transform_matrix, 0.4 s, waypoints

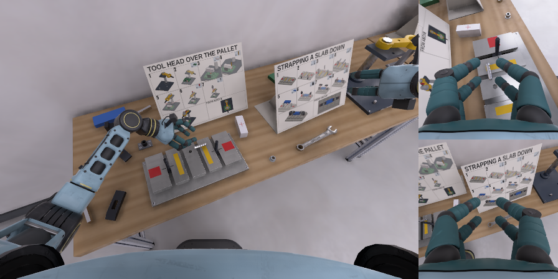R 498 -390 1187, 76 7 -64, 9 -100 0, 24, tips 19 -20 131, 19 20 131, -19 20 131, -19 -20 131. L 502 71 931, 18 -77 -62, -98 -16 -9, 24, tips 19 20 131, 19 -20 131, -19 -20 131, -19 20 131. Base. Head 0 57. Camera 123 -1 1504, 54 0 -84, 0 -100 0
right matrix: 0.641 0.089 0.762 0.498 0.055 -0.996 0.069 -0.390 0.766 -0.002 -0.643 1.187; gripper: 0.024; thumb: 0.019 -0.020 0.131; index: 0.019 0.020 0.131; middle: -0.019 0.020 0.131; ring: -0.019 -0.020 0.131
left matrix: 0.024 -0.983 0.180 0.502 -0.622 -0.156 -0.768 0.071 0.783 -0.094 -0.615 0.931; gripper: 0.024; thumb: 0.019 0.020 0.131; index: 0.019 -0.020 0.131; middle: -0.019 -0.020 0.131; ring: -0.019 0.020 0.131
base: 0.000 0.000 0.000
head: -0.001 0.999

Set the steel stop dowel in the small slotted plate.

right matrix: 0.641 0.088 0.762 0.498 0.056 -0.996 0.068 -0.390 0.765 -0.001 -0.644 1.187; ring: -0.019 -0.021 0.131
left matrix: 0.161 -0.938 0.306 0.504 -0.447 -0.345 -0.825 0.060 0.880 -0.004 -0.475 0.904; index: 0.019 -0.021 0.131; ring: -0.019 0.021 0.131
